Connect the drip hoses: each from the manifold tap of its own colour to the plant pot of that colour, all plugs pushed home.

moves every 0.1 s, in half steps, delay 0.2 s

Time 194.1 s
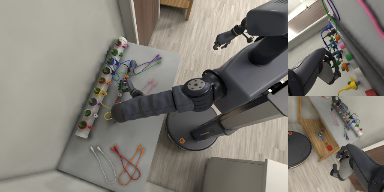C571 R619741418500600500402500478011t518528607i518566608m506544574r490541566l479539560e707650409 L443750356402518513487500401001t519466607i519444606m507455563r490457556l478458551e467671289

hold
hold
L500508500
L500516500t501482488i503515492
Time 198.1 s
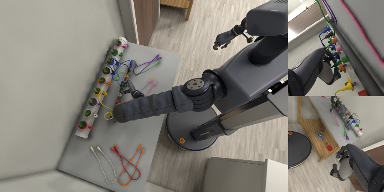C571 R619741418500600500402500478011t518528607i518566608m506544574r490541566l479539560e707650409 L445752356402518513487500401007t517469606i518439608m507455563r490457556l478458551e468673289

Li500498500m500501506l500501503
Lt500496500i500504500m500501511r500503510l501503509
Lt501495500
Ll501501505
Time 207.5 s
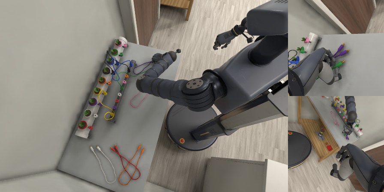C571 R619741418500600500402500478011t518528607i518566608m506544574r490541566l479539560e707650409 L513775411486598488563500423011t518471606i518434608m506457574r490460566l479461559e492699334

hold
hold
Lt500496500i500505500
Lt500495500
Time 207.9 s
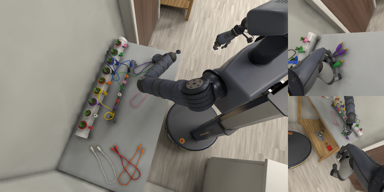C571 R619741418500600500402500478011t518528607i518566608m506544574r490541566l479539560e707650409 L513776411486598488563500423011t518471606i518434608m506457574r490460566l479461559e492699334

Li501506500
Li501506499
Li501506499
Lt500502500i500501499
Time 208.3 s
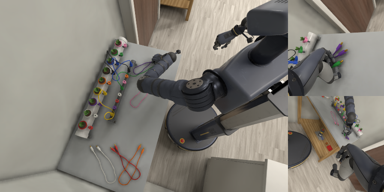C571 R619741418500600500402500478011t518528607i518566608m506544574r490541566l479539560e707650409 L513776411486598488563500423004t518467606i518439608m506457574r490460566l479461559e492699334

Lt500494497i501508496m500499499r500500498l500500499
Lt502486493i503514492m501500497r500500497l500500497
Lt502481490i504518489
Lt502482490m500500497r500500497l501500497
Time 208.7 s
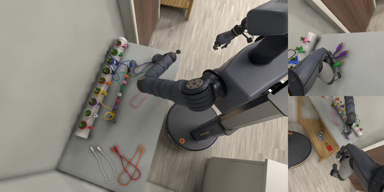C571 R619741418500600500402500478011t518528607i518566608m506544574r490541566l479539560e707650409 L513776411486598488563500423002t518467606i519443607m506457573r490460565l479461559e492699334

Lt502482490i504517489m500500497r500500497
Lm500500497l501499498
Lt502482490i504518489m500500497r500500497l500500498
hold
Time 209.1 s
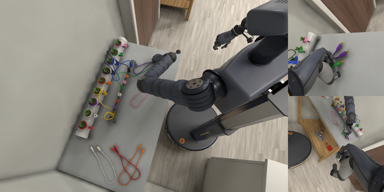C571 R619741418500600500402500478011t518528607i518566608m506544574r490541566l479539560e707650409 L513776411486598488563500423000t518465606i519444607m506457569r490460562l479460555e492699334

L500490500m500500497r500499497l500500498
L498476500
L494460502496504506500
L488446502490506512500t503481489m500499498r500499498l500499499
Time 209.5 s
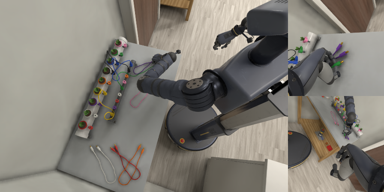C571 R619741418500600500402500478011t518528607i518566608m506544574r490541566l479539560e707650409 L513775411486598488563500423000t517465606i519444608m506457565r490460559l479460553e491698334

L480434505485508519500e487464529
L472430507481512525500e487456537
L466428511479514529500m500499499r499499499l500499499
L462430511479514531500
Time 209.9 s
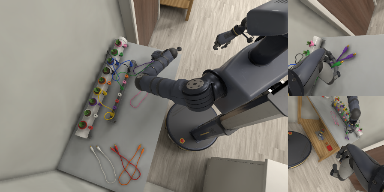C571 R619741418500600500402500478011t518528607i518566608m506544574r490541566l479539560e707650409 L509762411475595482559500420000t517465606i519444608m507456563r490459557l478459552e488691339

L458434512481514531500
L454436512481514531500
L450438514481512531500
L448440514483512533500e491454522
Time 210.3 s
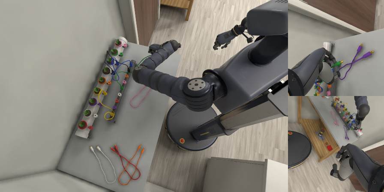C571 R619741418500600500402500478011t518528607i518566608m506544574r490541566l479539560e707650409 L500748413452583472550500414001t517465606i519444608m506455562r490458556l478458551e487683345

L446444514485514533500
L443448516485514533500
L439456516485514533500
L435462516485514533500
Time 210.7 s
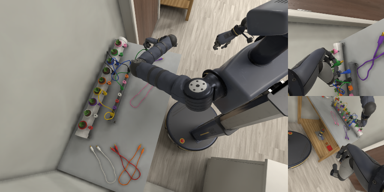C571 R619741418500600500402500478011t518528607i518566608m506544574r490541566l479539560e707650409 L488734416432566469541500409001t517465606i518444608m506455562r490458556l478458551e485674348

L429474519487514533500
L427486521489514534500
L427502521491514534500e502492506
L429516519491514534500
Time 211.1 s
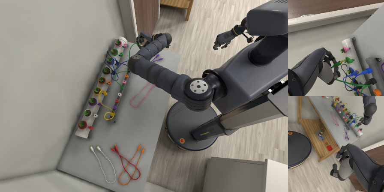C571 R619741418500600500402500478011t518528607i518566608m506544574r490541566l479539560e707650409 L473726420415544471532500405001t518465606i518444608m506455562r490458556l478458551e483670349

L434540510491512530500
L440560502493510524500
L440556494
L439542486500504504500
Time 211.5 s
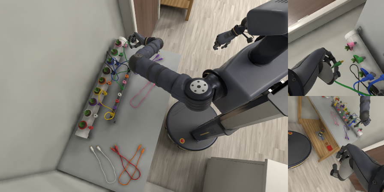C571 R620741418500600501402500478011t518528607i518566608m506544574r490541566l479539560e707650409 L458731423405521477524500403001t518465606i518444608m506455562r490458556l478458551e486674350

L443526484
L451514486e490498490
L464504491
L474500495
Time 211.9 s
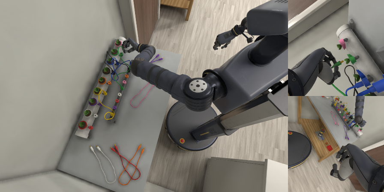C571 R619741418500600500402500478011t518528607i518566608m506544574r490541566l479539560e707650409 L445739421404517479522500402001t518465606i518444608m506455562r490458556l478458551e485677348

L488504498
L496506498
hold
L500502500
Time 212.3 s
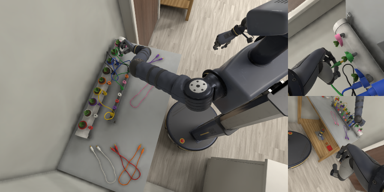C571 R619741418500600500402500478011t518528607i518566608m506544574r490541566l479539560e707650409 L440740420404517479521500402001t518465606i518444608m506455562r490458556l478458551e485676347

hold
hold
hold
L502510500
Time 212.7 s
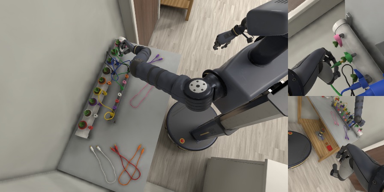C571 R619741418500600500402500478011t518528607i518566608m506544574r490541566l479539560e707650409 L440740420404517479521500402001t518465606i518444608m506455562r490458556l478458551e485677347

L502518502
L502516502
L500510500
L502506500
L504504500
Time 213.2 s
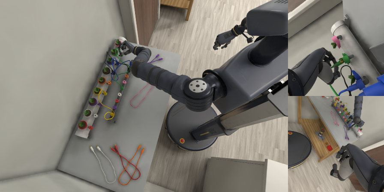C571 R619741418500600500402500478011t518528607i518566608m506544574r490541566l479539560e707650409 L441743421404517479521500402001t518465606i518444608m506455562r490458556l478458551e487679348

hold
L502502498
L502504498
L504504500
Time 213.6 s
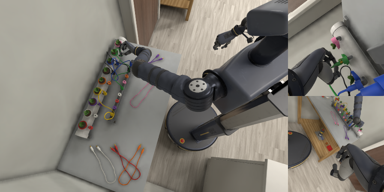C571 R619741418500600500402500478011t518528607i518566608m506544574r490541566l479539560e707650409 L441743421404517479521500402001t517465606i518444608m506455562r490458556l478458551e487679348

L504504498
L504504496
L500506498
L498508500
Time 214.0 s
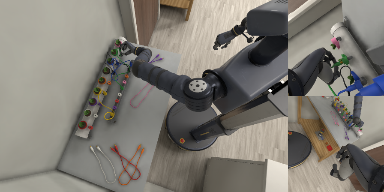C571 R620741418500600500402500478011t518528607i518566608m506544574r490541566l479539560e707650409 L442744420404517479521500402001t517465606i518443608m506455562r490458556l478458551e487680348

L498508500t502482489i504519487r500499500
hold
hold
L502508498
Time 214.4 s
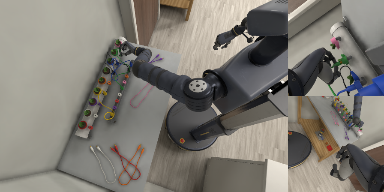C571 R620741418500600501402500478011t518528607i518566608m506544574r490541566l479539560e707650409 L441744420404517479522500402001t517465606i519443608m506455562r490457556l478458551e487680348

L502510496
L500512498
L496512498
L498510498
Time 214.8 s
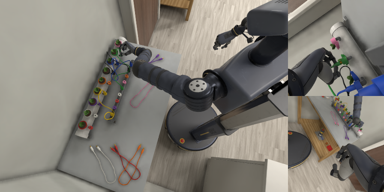C571 R620741418500600500402500478011t518528607i518566608m506544574r490541566l479539560e707650409 L442744420404517479521501402000t517464606i519443608m506455562r490457556l478458551e488681348

hold
L500510498
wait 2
L500506498t502491495i502511494
L500502498t500501500i500501500
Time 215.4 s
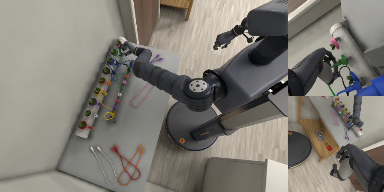C571 R620741418500600501402500478011t518528607i518566608m506544574r490541566l479539560e707650409 L441745421404517479521501402000t516464606i519443608m506455562r490457556l478458551e488681348

L498498496t500501500i500499500
L498496498t500502500i500498500
L500484500t500504501i500497499
L504474504
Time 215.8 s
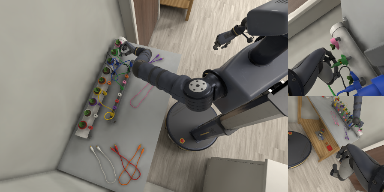C571 R619741418500600500402500478011t518528607i518566608m506544574r490541566l479539560e707650409 L442744420404517479521500402003t516466606i518441609m506455562r490457556l478458551e487680347

L504480504t499502499
Lt500499499i499498500m500501505r500500503l500500502
L500498500t501499500m500501506r500501504l501502505
Lt501496501i500505500m500501511r500503509l501503508
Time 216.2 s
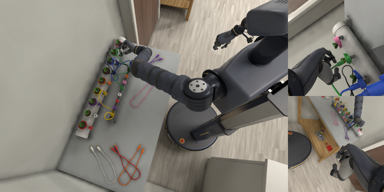C571 R619741418500600500402500478011t518528607i518566608m506544574r490541566l479539560e707650409 L442741421404517479521500402008t516470606i518439608m506455563r490457556l478458551e486678347

Lt501495501
Li501506500r500501505
Li501506500
Li501505499
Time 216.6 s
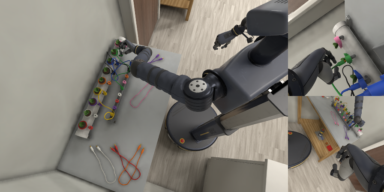C571 R619741418500600500402500478011t518528607i518566608m506544574r490541566l479539560e707650409 L442741421404517479521500402001t517465607i518442608m507457574r490460565l479461559e486678347

Lt500498499i500505499
Lt500499498i500504498
Lt501497497i501505497m500500498r500500499l500500499
L500502500r500500498l500499498
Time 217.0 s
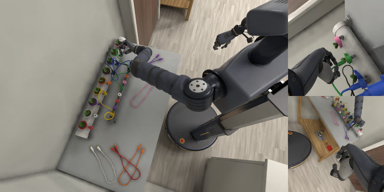C571 R619741418500600500402500478011t518528607i518566608m506544574r490541566l479539560e707650409 L442741421404517479521500402000t517464607i519447608m507456574r490460566l479461559e486678347

L500508498t501496498i501505497m500500497
L502516496t501495498r500500498l501499498
L502516496t501494498i501506497m500500498r500499498
Lt501493497m500500498
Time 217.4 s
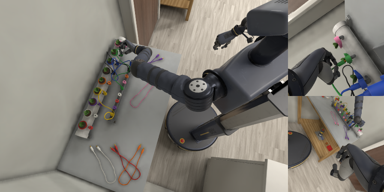C571 R620741418500600500402500478011t518528607i518566608m506544574r490541566l479539560e707650409 L442741421404517479521500402000t517465606i519448608m507456572r490460564l478460558e486679347

Li501507496r500499498l500500499
L500512498t501492496i502508495l500500499
hold
Lt502491495i502510494m500500499r500500499l500500499
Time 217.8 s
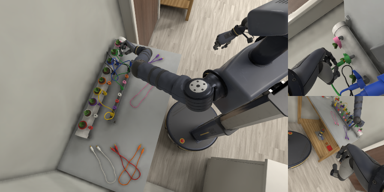C571 R620741418500600501402500478011t518528607i518566608m506544574r490541566l479539560e707650409 L442742421404517479521501402000t517464606i519447608m507456570r490459562l479460556e486679347

L502516498
L502522498t501490495i500512492m500500498r500500499l500500499
L504524498
L506528496t502488494r500500499
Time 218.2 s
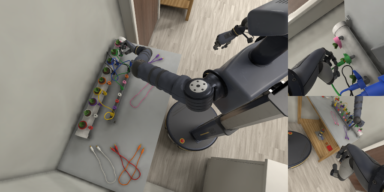C571 R620741418500600501402500478011t518528607i518566608m506544574r490541566l479539560e707650409 L442742421404517479522501402000t517464606i519447609m507456569r490459561l478460555e487679348

L506532496i503513491m500500499l501500499
L500532496t502487493i503514490r500499499
L496528496
L498530496498500496500
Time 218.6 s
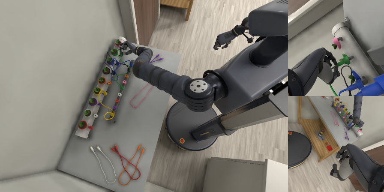C571 R620741417500600501402500478011t518528607i518566608m506544574r490541566l479539560e707650409 L443743421404516479522501402000t517463606i519447609m507456567r490459560l479460554e488681348

Lt503486492i504516489m500499499r500500499l500499499
L500530496
Lt503485491i504517488m500500498r500500498
hold
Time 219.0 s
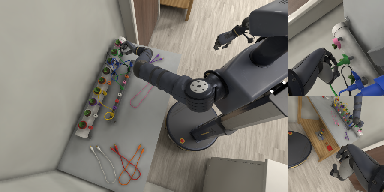C571 R620741417500600501402500478011t518528607i518566608m506544574r490541566l479539560e707650409 L443743421404516479522502402000t516463606i519447609m507455566r490458559l479459553e488681348

Lt503483490i504518487m500500499r500499499l500500499
L500526496e506504504
L500514498t503482489i504519486m500499499r499499499e500494504
L500500500
L500496500t503487492i503513489m500500502r500501501l500500501
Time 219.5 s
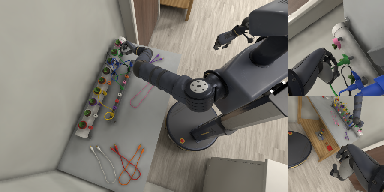C571 R620741417500600501402500478011t518528607i518566608m506544574r490541566l479539560e707650409 L443743421404517479522501402000t517463606i519447610m507455564r490457557l478459552e488679348

Lt501497498i500501496m499501507r500502504l500500503
Lt501504501i499492498m499501508r500502507l501503505
Lt501506502i499491499m500499505r500501506l501502506
Lt500506500i499491500m500500502r500500504
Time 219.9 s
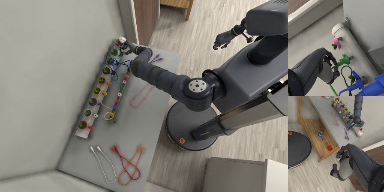C571 R619741418500600500402500478011t518528607i518566608m506544574r490541566l479539560e707650409 L443742421404518479522500402000t518463606i519445607m506456570r490459561l478460555e487679348

Li500497500m500500502r500500502
Lt500500499m500501503r500500502l500500501
L504500500m500500502
L522492503m500500501
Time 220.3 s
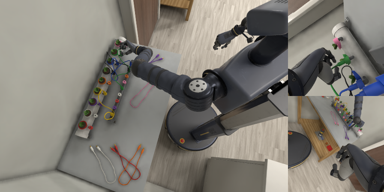C571 R619741418500600500402500478011t518528607i518566608m506544574r490541566l479539560e707650409 L443742421404517479522500402007t518469606i518437607m506456573r490460565l479461559e487678348

L540482508500498498500
L550468512504494488500
L550460510505488478500t499505500i499495500
L544462502507484472500t499513501i498487500
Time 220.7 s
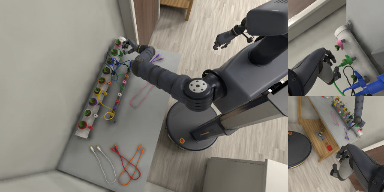C571 R619741418500600500402500478011t518528607i518566608m506544574r490541566l479539560e707650409 L450739422405521477523500403006t518468606i518438607m506456574r490460566l478461560e486677349

L542466494509484470500t497518506i497480508
L539480479511484468500t498518513i498477517e479478485
L539492465513484467500t500519516i499485515e477486479
L536504459513484469500t502513512i500494508
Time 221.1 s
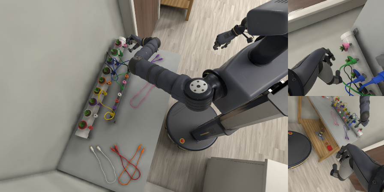C571 R619741418500600500402500478011t518528607i518566608m506544574r490541566l479539560e707650409 L460733421415543469534500406034t516485613i515417617m506456574r490460566l478461560e483671347

L534510455513484469500t500506505i500498502
L532514453513484469500t499501501
L530516453513484471500t499500500
L528518455515484471500t499501500
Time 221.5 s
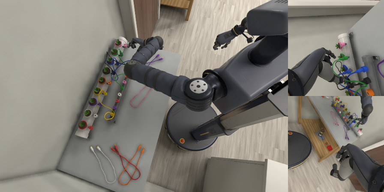C571 R619741418500600500402500478011t518528607i518566608m506544574r490541566l479539560e707650409 L468735411431564466545500410050t516497625i515409625m506456574r490460566l478461560e478672340

L528518453517484471500e480506457
L528518453517484471500
L528520453517484473500
L528522453517484473500
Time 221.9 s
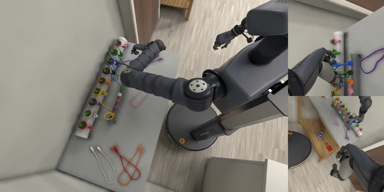C571 R619741418500600500402500478011t518528607i518566608m506544574r490541566l479539560e707650409 L475740401450581468555500416051t515498625i515408625m506456574r490460566l478461560e474674330

L526522453519484473500
L526524455521484473500
L526528455521486475500
L524528455521486475500
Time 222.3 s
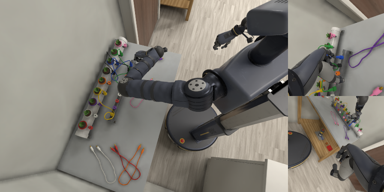C571 R619741418500600500402500478011t518528607i518566608m506544574r490541566l479539560e707650409 L482745392471593476564500423051t515498625i515408625m506456574r490460566l478461560e471677318

L524532455521484475500e494506442
L524536459523484477500
L523538463523486479500
L517540469519488481500
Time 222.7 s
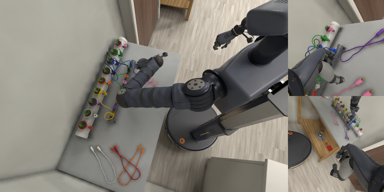C571 R619741418500600500402500478011t518528607i518566608m506544574r490541566l479539560e707650409 L488752383490599490572500431051t515498625i515408625m506456574r490460566l478461560e470679305

L513540477514492487500
L507534486506496494500
L504526494502498498500
L502516498
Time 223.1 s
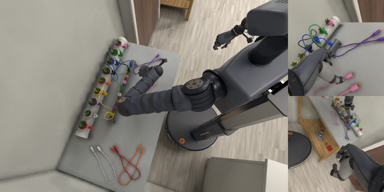C571 R619741418500600500402500478011t518528607i518566608m506544574r490541566l479539560e707650409 L492760378500600500577500436051t515498625i515408625m506456574r490460566l478461560e471682298

hold
L500502500
hold
hold
hold
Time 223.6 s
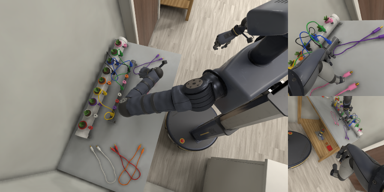C571 R619741418500600500402500478011t518528607i518566608m506544574r490541566l479539560e707650409 L492762378500600500577500436051t515498625i515408625m506456574r490460566l478461560e472683298

L502502498498500498500t500497498i500508491
L504504496496500494500t501492492i501513483
L506506496496500494500t501488484i501511484
L506506494496500494500t500490485i501509491
L506506494494500494500t500490489i501510497
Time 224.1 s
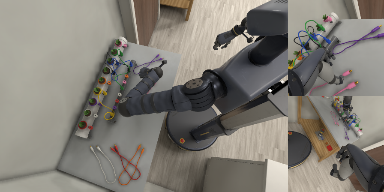C571 R619741418500600500402500478011t518528607i518566608m506544574r490541566l479539560e707650409 L493763378503600498577497436035t516489617i516422610m506456574r490460566l478461560e471683298

L506506494494500494500t501489495i501510499
L506506496496500494500t501493498i501505500
L506506496496500494500t501492500i500504500
L506506494496500494500t500500499i501504499m500500499r500500499
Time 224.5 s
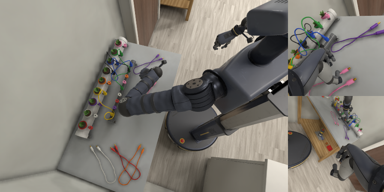C571 R619741418500600500402500478011t518528607i518566608m506544574r490541566l479539560e707650409 L494764376507600494577491436018t517477606i517432608m506456574r490460566l478461560e471683298

L506506496496500494500t500503500i500502500m500501500r500501500
L506506494494500494500t500499500r500501500
L506506496494500494500m500500501r500500501
L506506496496500494500t501496500e496494506
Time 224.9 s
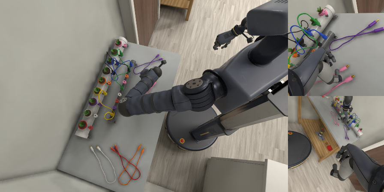C571 R619741418500600500402500478011t518528607i518566608m506544574r490541566l479539560e707650409 L496766375511599490576485437016t517477606i517435608m506457574r490460566l478461560e471683299

L506506496496500494500t501496498i501505498m500500499r500499499
L506508494496500494500t501490496i502511495m500500497r500500497l501499498
L506510494496500494500t500498500i500502500m500500499r500500499l501500500
L504524496496500496500t500502502i499495502m500500501r500500501
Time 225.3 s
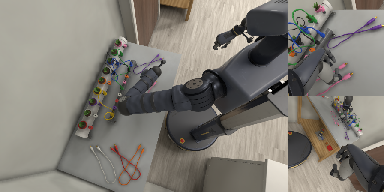C571 R619741418500600500402500478011t518528607i518566608m506544574r490541566l479539560e707650409 L497767374516598487575480437007t518470605i518439606m506457573r490460565l479461559e471682300

L502536498l500500501
L502538500
L500530500
L500520500
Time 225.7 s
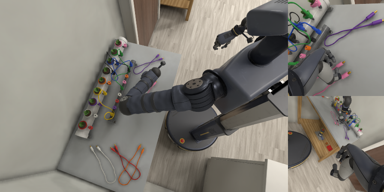C571 R619741418500600500402500478011t518528607i518566608m506544574r490541566l479539560e707650409 L498774373517597485575477438010t518471606i517435608m506457574r490460566l479461559e473685301

L500512500
L500506500
hold
hold
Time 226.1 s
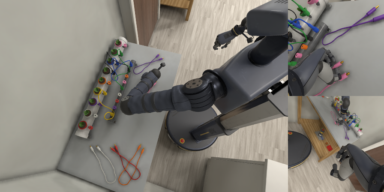C571 R620741418500600501402500478011t518528607i518566608m506544574r490541566l479539560e707650409 L498776373517598486575478438010t518472607i518435607m506457574r490460566l479461559e473687301

Lt500496500i500503501
Lt500495500i500504501
hold
Lt500497500i501504501
Lt500503500i501505500
